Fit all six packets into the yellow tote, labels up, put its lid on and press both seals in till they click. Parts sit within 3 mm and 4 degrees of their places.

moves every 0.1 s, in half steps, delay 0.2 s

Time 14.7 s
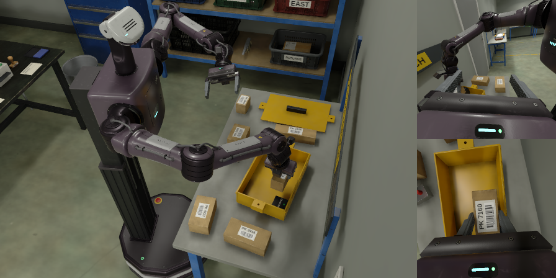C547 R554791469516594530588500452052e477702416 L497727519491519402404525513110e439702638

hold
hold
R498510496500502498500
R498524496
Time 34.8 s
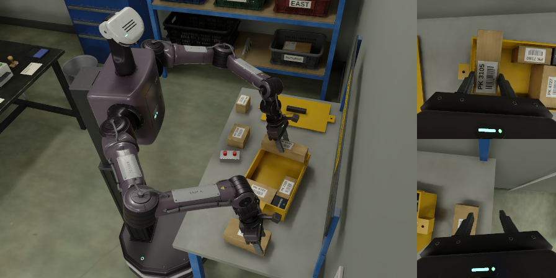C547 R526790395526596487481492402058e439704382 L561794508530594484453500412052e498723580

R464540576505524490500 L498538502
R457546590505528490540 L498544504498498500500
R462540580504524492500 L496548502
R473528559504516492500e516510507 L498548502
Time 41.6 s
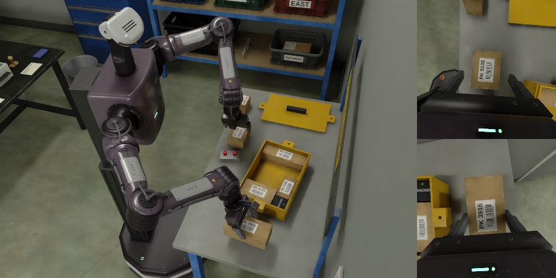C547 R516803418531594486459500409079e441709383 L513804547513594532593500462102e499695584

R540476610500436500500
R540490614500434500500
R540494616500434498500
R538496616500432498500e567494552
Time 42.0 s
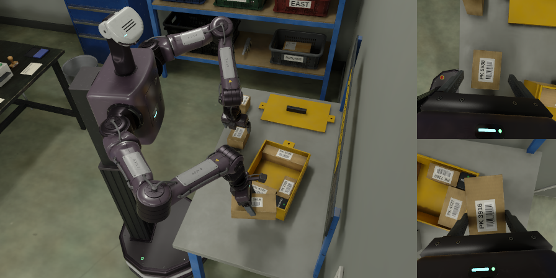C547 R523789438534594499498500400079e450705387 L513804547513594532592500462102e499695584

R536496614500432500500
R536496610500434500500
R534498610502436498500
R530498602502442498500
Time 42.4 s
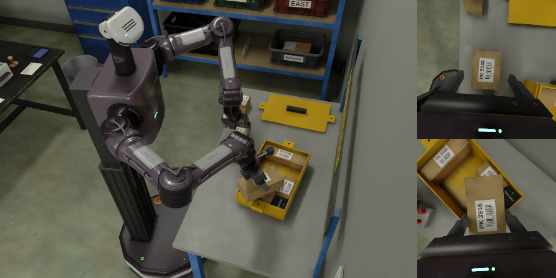C547 R532789463530594516547500412079e464704399 L513804547513594532592500462102e499695584

R527500592500446500500
R520506569500458500500
R512514545500472498500
R503512520500486498500
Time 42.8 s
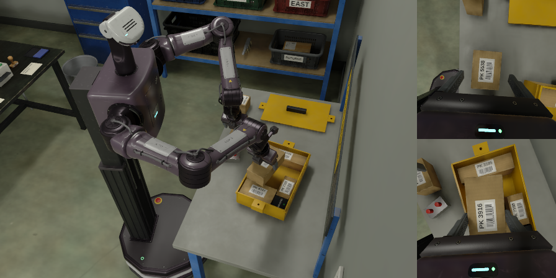C547 R540790486519594528581501442079e476704414 L513804548513594532592500462102e499695584

hold
R498496498
hold
hold
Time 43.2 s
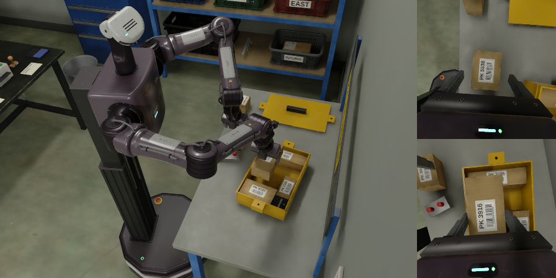C547 R542792492516594530589500454079e480705421 L513804548513594532592500462102e499695584

hold
R498498498
R498498496 L498500498
hold
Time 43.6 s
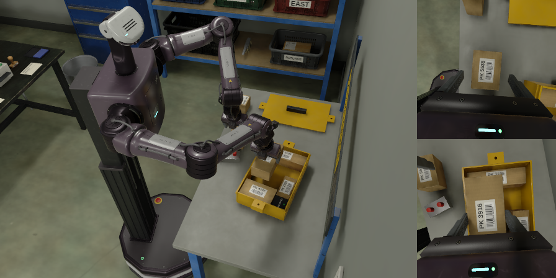C547 R542792492516594530588500453079e480705420 L513804548513594532592500462102e499695584

L498498498
hold
hold
R494510500
R494524498
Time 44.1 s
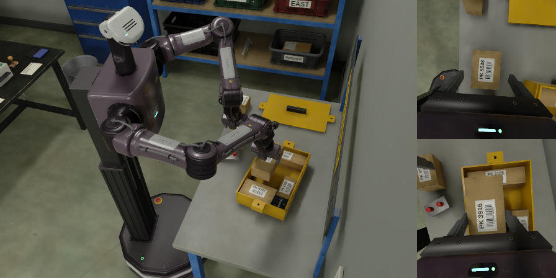C547 R542792491516594530588500453079e479705420 L514804547513594532592500462102e499695584

R494536498
R496544498
R496548500
R496548500
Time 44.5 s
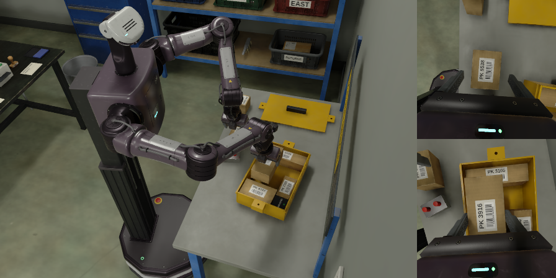C547 R541796491516594530588500453079e480707421 L513804547513594532592500462102e499695584

R498544500
R496542500
R498530500
R498520500500500498507
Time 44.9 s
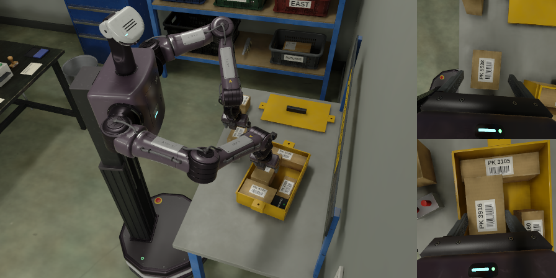C547 R541808491516594530588500453079e480713423 L514804547513594532592500462102e499695584

R498508500
R496502500500500500500
hold
hold
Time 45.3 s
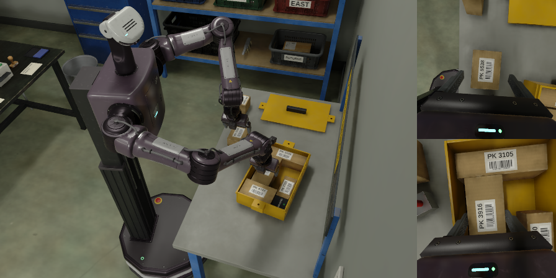C547 R541813491517594530588499453079e480716424 L514804547513594532592500462102e499695584

R498498498
R496496498502500502500
R496492498505496510500
R496488498509492519500
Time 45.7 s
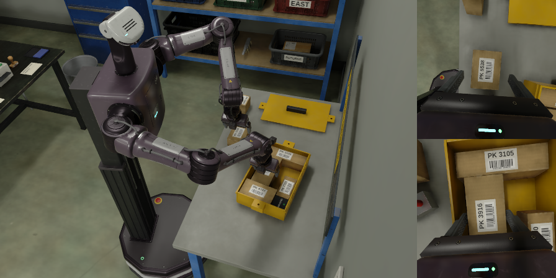C547 R541814491516594530588500453086e480716424 L514804547513594532592500462102e499695584

R496482496514488529500
R496478494520484537500
R498480494518486533500
R496484498513490525500
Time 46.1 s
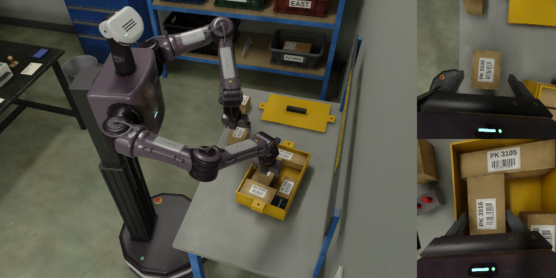C547 R541812491501593537590515459086e482716427 L513804547513594532592500462102e499695584

R488490503507494512500
R482494507
R476498507
R478498507
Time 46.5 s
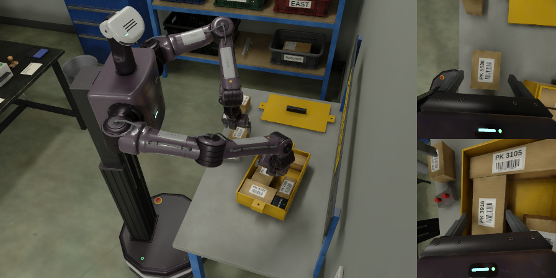C547 R541809490481587546588536469087e485716439 L514804548513594532592500462102e499695584

R484500505
hold
hold
hold
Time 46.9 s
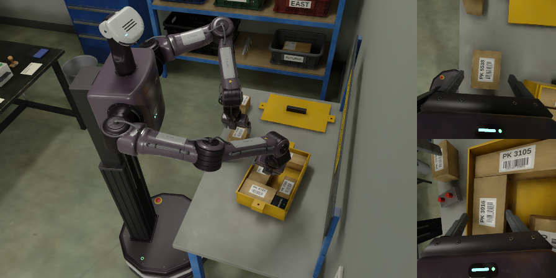C547 R537808492481587546588536469087e484716436 L513804547513594532592500462102e499695584

R496498498
hold
R494498498
R494498498
hold
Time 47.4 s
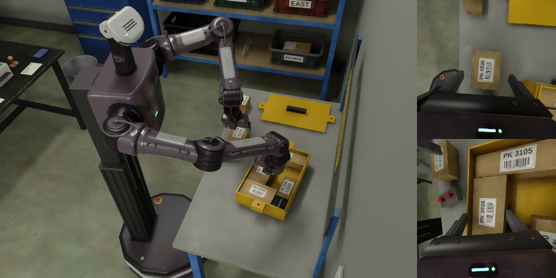C547 R537809492481587546588536469086e484716436 L514804547513594532592500462102e499695584

hold
R498470498 L496522500
R500442496500502500500 L496544498
R490416493494508500500 L496546498
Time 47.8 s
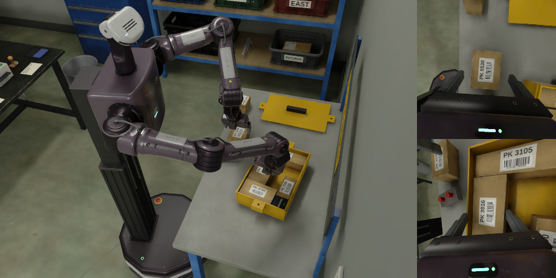C547 R537809492481587546588536469086e484716435 L514804547513594532592500462102e499695584

R470406492488518497500 L496536500500500500476
R444430493482528495500 L496518500
R424462496478536491500
R410482499479542489500
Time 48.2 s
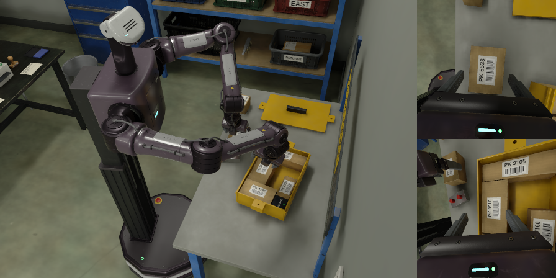C547 R536795491483588544587534464086e482707425 L513812547512594532592501462102e500701581

R398492498477550487500
R392500500477554483500
R396502500483552481500
R410504501487546483500
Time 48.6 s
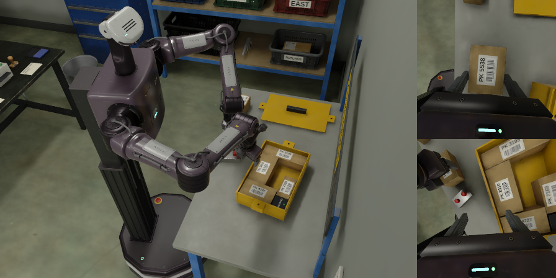C547 R517787489505596529570517431086e473706409 L513814547513594532592501462080e500702581

R434512500491534487500e515500519
R460516502494520492500e515492521
R482510501498508496500e507494510
L498490500
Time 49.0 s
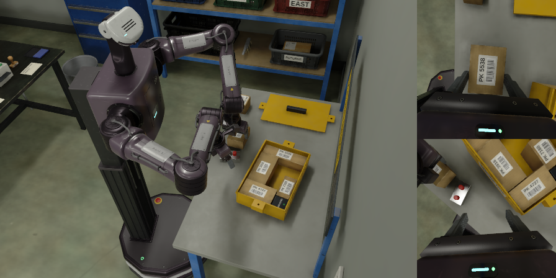C547 R498789489525596513544501410086e473707409 L513814547513594532593501462080e500702581

L498464500500500500497e495476510
L502434498500502498500e493456510
R496498500 L504406492500506498500e490440507
L519396475500520500500e486418491
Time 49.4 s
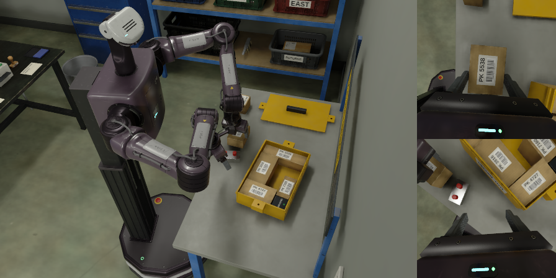C547 R496790489527596512541500409086e474706410 L513812547512594532592501462080e500699582

L547416447500546500500e490428469
L570446422500568500500e498460456
L583474408500580500500e506492458
L587490405500584500500
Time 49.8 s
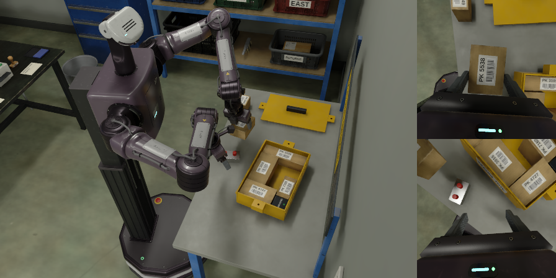C547 R495790490527596512541500409086e474706410 L519791541519594528584500446080e497684581

L583496406500586500500
L581496404500586498500
L579498404498584498500e510522464
L577500408498580498500e512536471
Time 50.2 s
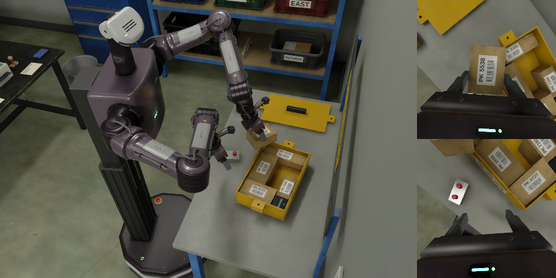C547 R496790489527596512541500409086e474706410 L538788521531594513536501407080e498683572

L571502416498576498500e510534463
L560506427500566500500
L543514448500546500500
L524516469498528498500
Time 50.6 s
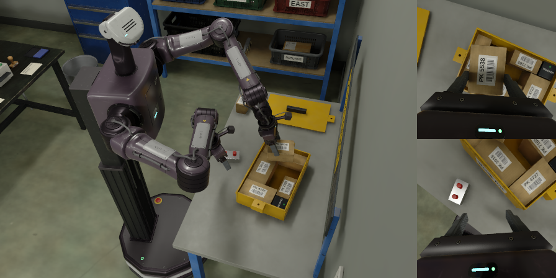C547 R496790489527596512541500409086e474706410 L555788500533594492476500403080e500688564

L507508488498512498500
L500500500
hold
hold
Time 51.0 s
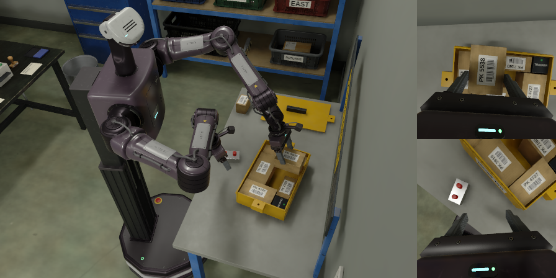C547 R496790489527596512541500409086e474706410 L562791492530594485454500411080e501691558

hold
hold
R500500502
R500500504
R498500504
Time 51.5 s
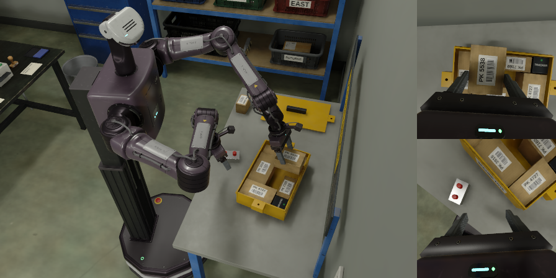C547 R496790489527596512541500409086e474706410 L562791492530594484454500411080e501691558

hold
hold
L496508502
L496522504
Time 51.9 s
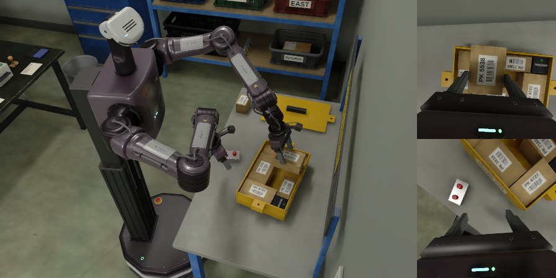C547 R496790490527596512541500409086e474706411 L562791492530594484454500411080e501691558

L496534504
L498540502
L498544500
L498542502e504548494
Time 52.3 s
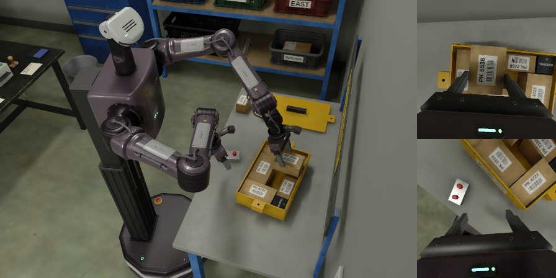C547 R496790490527596512541500409086e474706411 L561797493530594484454500411080e501694558

L496540502
L496536504
L498526500
L498516500500500500507
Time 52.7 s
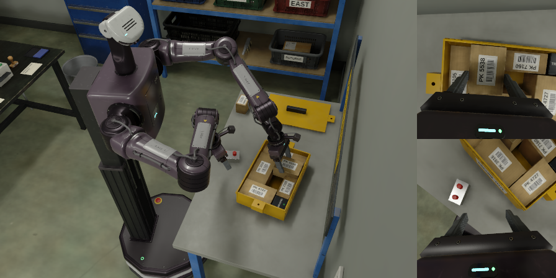C547 R496790490527596512541500409086e474706411 L561807493530594484454500411080e502702557

L498506502
hold
L498498502
hold
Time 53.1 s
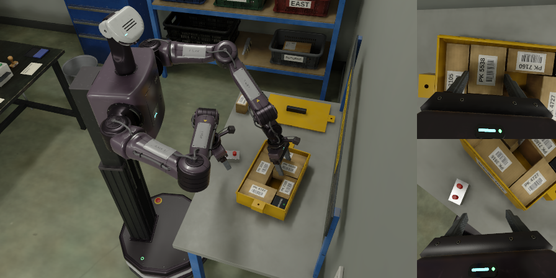C547 R496790489527596512541500409086e474706411 L561810493530594484454500411080e502705555

hold
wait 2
L498474502
L496450508500498500500
L484446543502484502500
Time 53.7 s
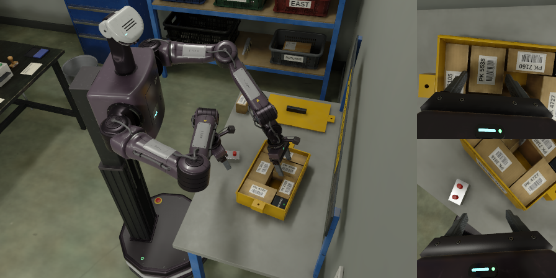C547 R496790490527596512541500409086e474706411 L561810493530594484454500411087e502705555

L469458582502466506497
L462472606502456508500
L460488616504452508500e492482570
L459498618506452506500e488486565
